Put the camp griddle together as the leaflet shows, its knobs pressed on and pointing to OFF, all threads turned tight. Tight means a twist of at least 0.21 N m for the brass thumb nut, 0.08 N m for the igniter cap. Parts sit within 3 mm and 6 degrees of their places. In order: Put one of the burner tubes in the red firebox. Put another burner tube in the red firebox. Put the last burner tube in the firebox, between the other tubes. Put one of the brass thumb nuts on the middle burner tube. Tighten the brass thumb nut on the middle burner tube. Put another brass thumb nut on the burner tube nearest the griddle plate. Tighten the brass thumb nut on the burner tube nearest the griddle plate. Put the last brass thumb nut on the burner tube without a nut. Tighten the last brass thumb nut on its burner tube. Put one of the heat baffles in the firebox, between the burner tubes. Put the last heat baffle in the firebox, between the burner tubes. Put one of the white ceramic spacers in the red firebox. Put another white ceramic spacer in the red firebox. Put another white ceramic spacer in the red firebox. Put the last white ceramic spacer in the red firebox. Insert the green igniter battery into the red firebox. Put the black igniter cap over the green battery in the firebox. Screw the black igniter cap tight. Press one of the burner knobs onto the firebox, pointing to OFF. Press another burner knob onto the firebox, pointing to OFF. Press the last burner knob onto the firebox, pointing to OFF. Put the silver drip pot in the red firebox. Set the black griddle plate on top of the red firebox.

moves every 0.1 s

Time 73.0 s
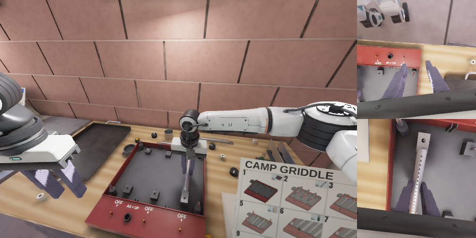C532 R509621331501600499402501517021e575537300 L430583290500600500400500496046e368529248

R500504500
R500505500
R500505500
R500504500
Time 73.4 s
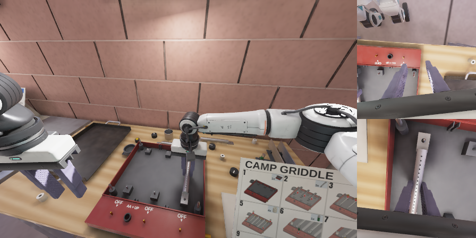C532 R509623330501600499402501517021e575538301 L430583290500600500400500496046e368529248

R500502500
hold
hold
R500500500
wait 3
R500500500500500500513
hold
hold
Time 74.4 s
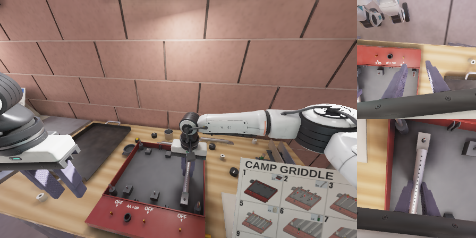C532 R509623331501600499402501517021e575538301 L430583290500600500400500496046e368529248

hold
hold
hold
R500497500
R500488500
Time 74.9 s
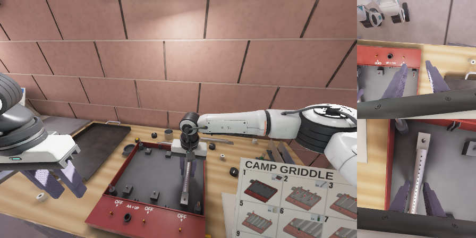C532 R509623330501600499402501517034e575538301 L430583290500600500400500496046e368529248

R501482499500500500512
R505484495
R513487490500498500500
R523489482500496500500
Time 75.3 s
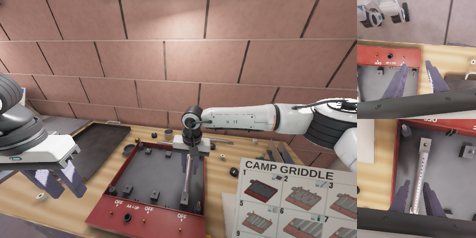C532 R512616328501600500401501516034e579534299 L430584290500600500400500496046e369529248

R528490477500496500500
R525492480500496500500
R517495486500497500500
R508498493
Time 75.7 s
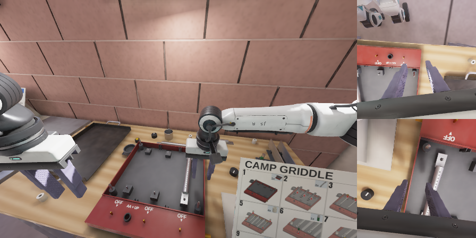C532 R522613320500600501401500510046e591532295 L430583290500600500400500496046e368529248

hold
R500501500499500500500
hold
hold
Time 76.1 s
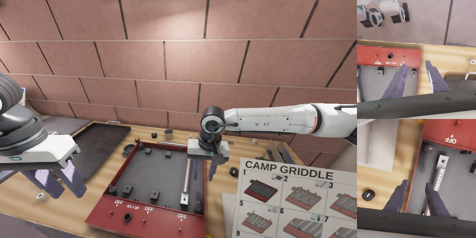C532 R523613320500600500401500510046e592532294 L430583290500600500400500496046e368529248

B500500501
B500500507
B500500516
B500500526
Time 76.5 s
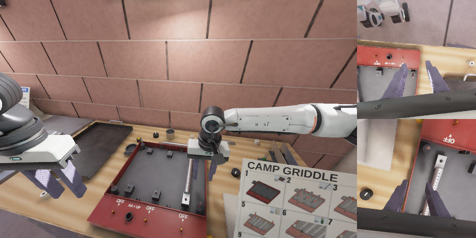C532 R523613320500600500401500510046e592532294 L430583290500600500400500496046e368529248

R499499500 L499500500 B500500535
B500500543
R499500501 B500500551
B500500558
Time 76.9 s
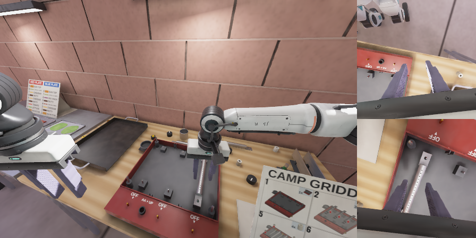C532 R522613320500600500401500510046e592532294 L429583290500600500400500496046e368529248

R499500500 L499500499 B500500564
B500500569
B500500574
B500500577
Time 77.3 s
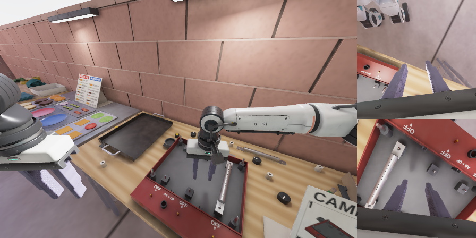C532 R522613320500600500401500510046e592532295 L429583289500600500400500496046e368530248

B500500579
B500500580
B500500579
B500500578
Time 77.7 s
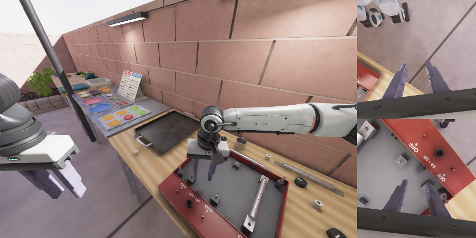C532 R522613320500600500401500510046e592532295 L429583289500600500400500496046e368530248

B500500576
B500500572
B500500567
B500500562
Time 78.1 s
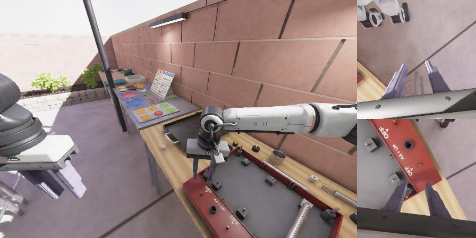C532 R522613320500600500401500510046e592532295 L429583289500600500400500496046e368530248

B500500556
B500500549
B500500540
R501500500 L501500501 B500500531
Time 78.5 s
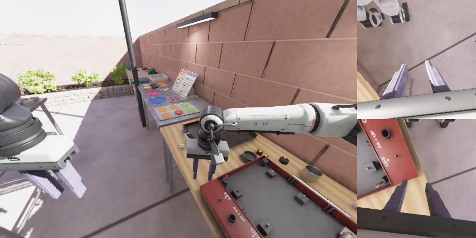C532 R522613320500600500401500510046e592532295 L429583290500600500400500496046e368530248

B500500522
R501500500 B500500513
hold
hold
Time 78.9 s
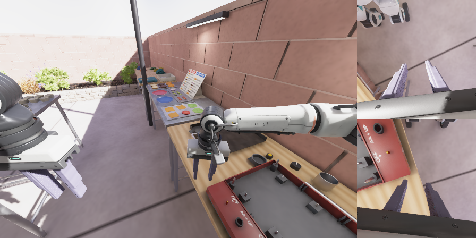C532 R523612320500600500401500510046e592532294 L430583290500600500400500496046e368529248

R509497496500506500500 B500500500
R519494491500513500500
R533495486500522500500
R545498482500530500500
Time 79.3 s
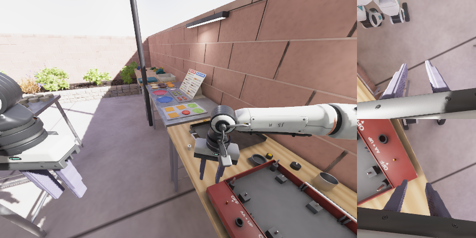C532 R531611316500600500404500529046e600531290 L430584290500600500400500496046e369529248

R553501481500535500500
R557502482499537500500
R558502485499538500500e541503456
R559502487499538499500
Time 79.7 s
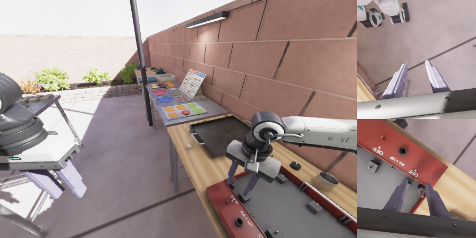C532 R555611309499600500434499575046e620533272 L429583290500600500400500496046e368529248

R559502490499537499500
R560503493500536499500
R560503495500536499500
R560502497500536499500
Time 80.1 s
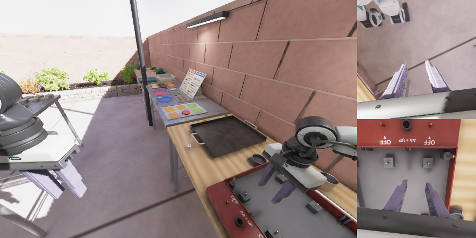C532 R581612305499600500485500599046e633538251 L429583290500600500400500496046e368529248

R560502498499536499500
R560502499500536499500
R561502500500536499500
R561503500500535499500
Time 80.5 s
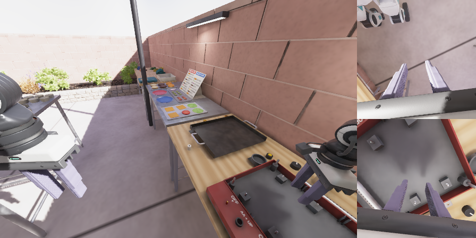C532 R608613305499600500539500592046e637543236 L429583290500600500400500496046e368529248

R560503501500535499500
R559503501500535499500
R557504501500534499500
R553505502500531499500
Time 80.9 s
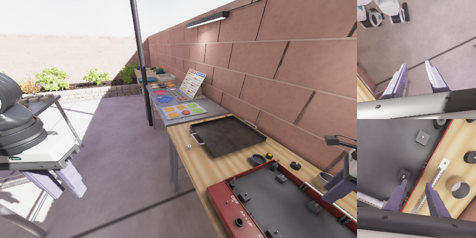C532 R634615305499600499581501559046e637544231 L429583290500600500400500496046e368529248

R540507502500524499500
R525508501500515499500
R512505501501507499500
hold
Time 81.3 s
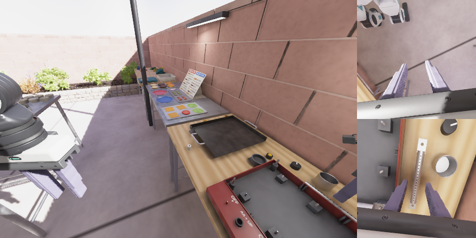C532 R647617306499600500593501536046e637544231 L429583290500600500400500496046e368529248

hold
hold
hold
hold
R499500501
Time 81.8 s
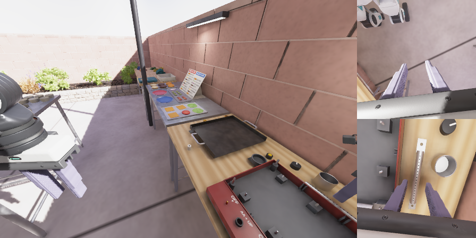C532 R647617306500600500593500536046e637544231 L429583290500600500400500496046e368529248

hold
hold
hold
R500511499
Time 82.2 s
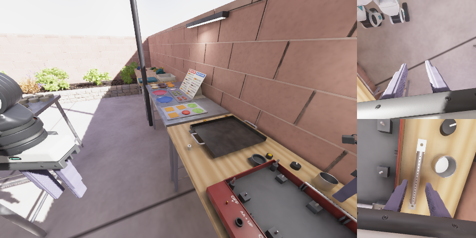C532 R646618306500600500593500536046e637544231 L429583290500600500400500496046e368529248

R500521499
R501527499
R501529499500501500500
R500525500
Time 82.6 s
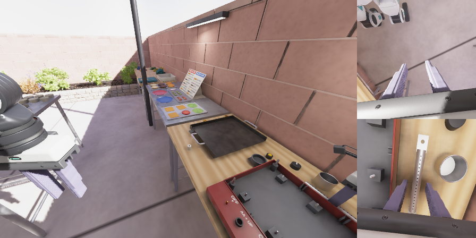C532 R647630305500600500594500535046e637545233 L429583290500600500400500496046e368529248

R500517500
R500508500
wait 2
R500500500500500500460
R500500500500500500460
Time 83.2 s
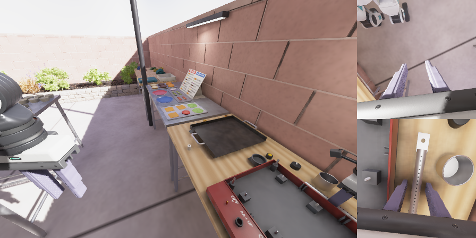C532 R647633305500600500594500535046e637545234 L429583290500600500400500496046e368529248

R500500500500500500460
hold
R500500500500500500471
hold
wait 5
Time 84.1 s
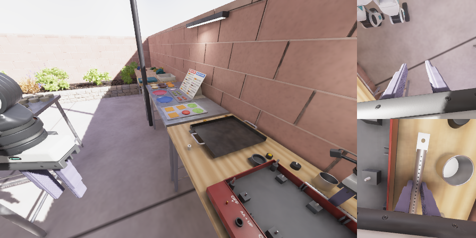C532 R647633306500600500594500535021e637545234 L429583290500600500400500496046e368529248

R499487500500499500500
R497473500500498500500
R491464502500493500500
R482463505500485500500
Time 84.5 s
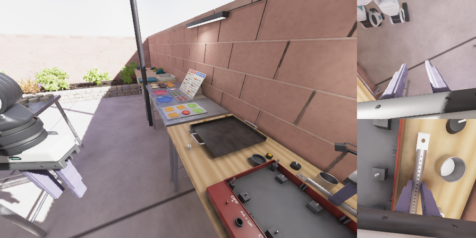C532 R645623306500600500592500540021e637544232 L429583290500600500400500496046e368529248

R470472507499476500500
R460484509499468500500
R454493510500464500500
R452497511500464501500
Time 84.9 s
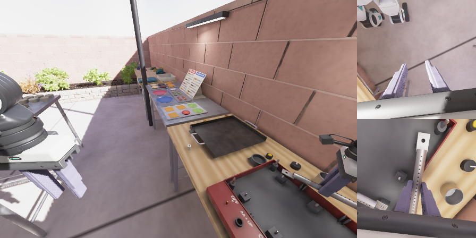C532 R629615309501600500565500576021e637544235 L429583290500600500400500496046e368529248

R451498511500464501500
R451497511500463501500
R450495511500463501500e494493526 Le500501500
R450495511499464500500e492490529
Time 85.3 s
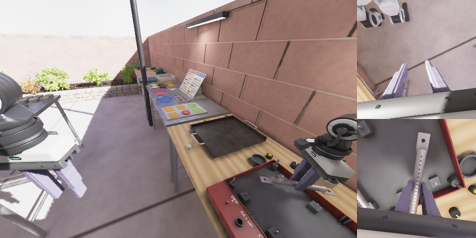C532 R607614314500600500514500599021e635542245 L429583290500600500400500496046e368529248

R454497511500466500500
R459502509500470501500
R471508506500478501500
R483513503500487500500
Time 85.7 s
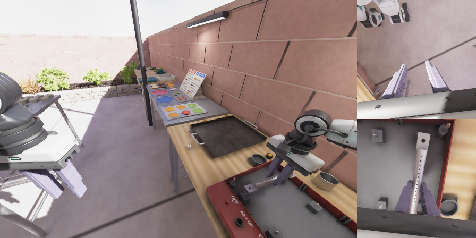C532 R589615318500600499470501595021e631540256 L430583290500600500400500496046e369529248

R493509501
hold
R500500500500500501500
hold
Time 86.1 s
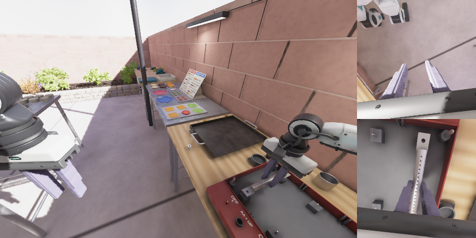C532 R587617318500600500465500594021e630540257 L429583290500600500400500496046e368530248

hold
hold
hold
R501499500
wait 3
R500501500
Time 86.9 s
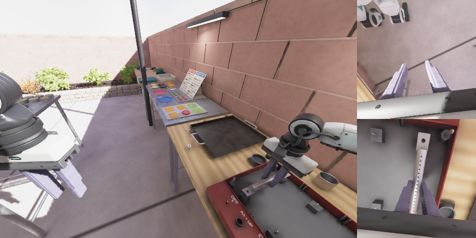C532 R588617318500600500465500594021e630540257 L429583290500600500400500496046e368530248

R500503500
R500504500
R500504500
R500505500
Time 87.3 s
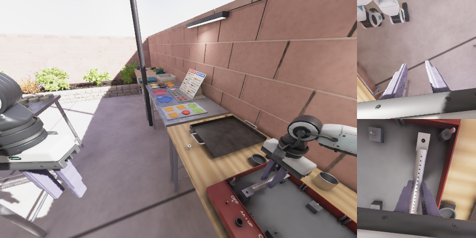C532 R588619318500600500465500594021e630541257 L429583290500600500400500496046e368530248

R500505500
R500505500
R499504500
R499504499
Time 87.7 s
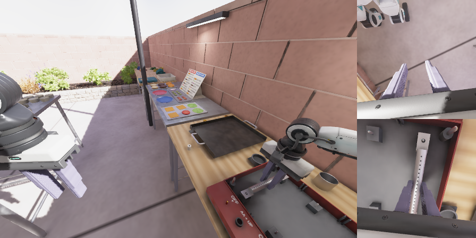C532 R588621318500600499465500594021e630541258 L429583290500600500400500496046e368530248

R500505499
R501505500
R500504501
R500503500
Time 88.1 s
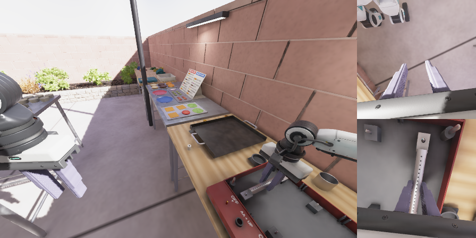C532 R588623318500600500465500594021e630542258 L429583290500600500400500496046e368530248

hold
hold
R500502500500500500513
hold
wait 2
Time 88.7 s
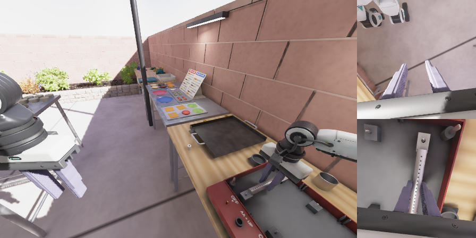C532 R588623318500600500465500594033e630542258 L429583290500600500400500496046e368530248

hold
hold
R500497500500500500512
R500488500
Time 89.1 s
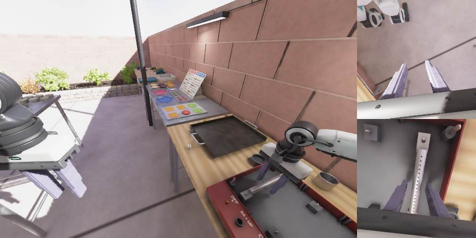C532 R588623318500600500465500594046e630542258 L429583290500600500400500496046e368530248

R501480499
R509481494500504500500
R519488487500508500500
R533493478500514500500
